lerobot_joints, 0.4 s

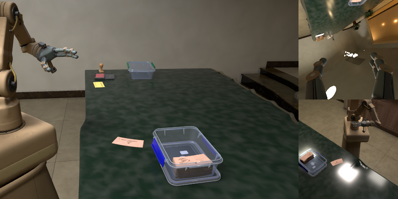R joints -36 22 114 -113 148 16, 262 -55 1109, -11 -99 -11, 93 -14 34, 100, tips 0 -58 123, 10 56 124, -10 56 124. Torso joints 425. Camera -346 -810 1338, 79 50 -36, 55 -84 4
{"j1.pos": -36.4, "j2.pos": 22.2, "j3.pos": 114.1, "j4.pos": -112.6, "j5.pos": 147.9, "j6.pos": 16.1, "grip.pos": 94, "thumb_x.pos": 0.0, "thumb_y.pos": -57.6, "thumb_z.pos": 122.8, "index_x.pos": 9.7, "index_y.pos": 56.4, "index_z.pos": 123.8, "middle_x.pos": -9.7, "middle_y.pos": 56.4, "middle_z.pos": 123.8, "t1.pos": 425.0}

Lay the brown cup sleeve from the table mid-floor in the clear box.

{"j1.pos": -28.6, "j2.pos": 18.6, "j3.pos": 112.5, "j4.pos": -100.5, "j5.pos": 129.7, "j6.pos": 36.7, "grip.pos": 67, "thumb_x.pos": 0.0, "thumb_y.pos": -45.0, "thumb_z.pos": 122.6, "index_x.pos": 9.7, "index_y.pos": 38.8, "index_z.pos": 123.5, "middle_x.pos": -9.7, "middle_y.pos": 38.8, "middle_z.pos": 123.5, "t1.pos": 425.0}
